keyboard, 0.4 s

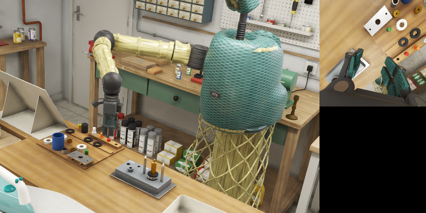R -150 860 1698, 0 100 0, 7 0 100, 60. Camera 1042, 4 39 92, 100 -9 0

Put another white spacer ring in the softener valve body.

> a75 f5 w56 q11
